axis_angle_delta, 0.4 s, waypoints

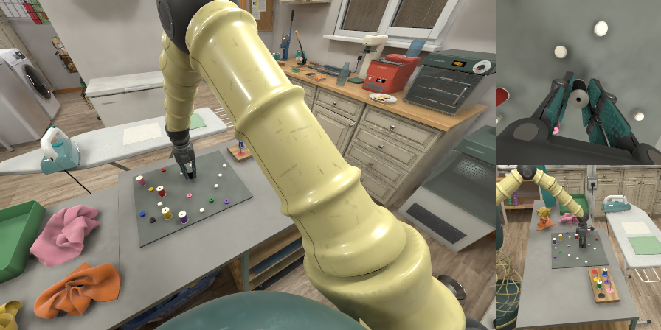R 803 -4 53, 1 0 -100, -5 -100 0, 24. Base. Camera 130 -31 625, 71 -28 -65, -37 -93 0

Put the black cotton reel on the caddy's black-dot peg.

position: 3.6 -14.2 5.2; rotation: 0.52 0.84 -0.15 0.1; gripper: 0.1
base: 0.0 0.0 0.0
